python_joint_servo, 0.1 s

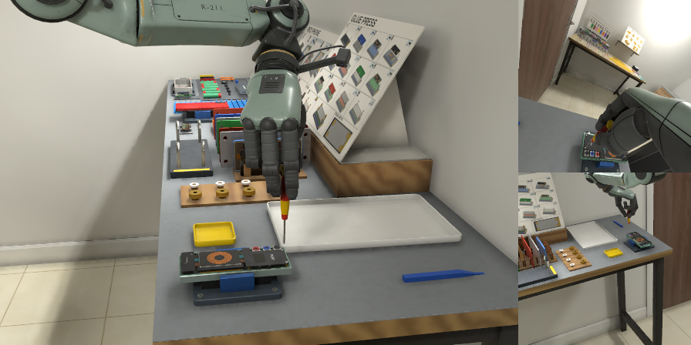R joints 7 43 42 -38 -109 123, 642 -207 145, -3 -12 -99, -68 -72 11, 1, tips 21 44 149, 31 66 151, 8 63 149, -13 50 71. Torso joints 824. Base. Camera 245 -787 425, 49 80 -35, 85 -52 0
arm.servo_j([0.119, 0.756, 0.741, -0.661, -1.894, 2.139])
arm.gripper.move(0.001)
arm.move_thumb(0.021, 0.044, 0.149)
arm.move_index(0.031, 0.066, 0.151)
arm.move_middle(0.008, 0.063, 0.149)
arm.move_ring(-0.013, 0.050, 0.071)
torso.move(0.824)
base.move(0.000, 0.000, 0.000)

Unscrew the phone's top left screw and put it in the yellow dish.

arm.servo_j([0.120, 0.755, 0.734, -0.660, -1.887, 2.143])
arm.gripper.move(0.000)
arm.move_thumb(0.022, 0.049, 0.147)
arm.move_index(0.030, 0.062, 0.149)
arm.move_ring(-0.013, 0.050, 0.072)
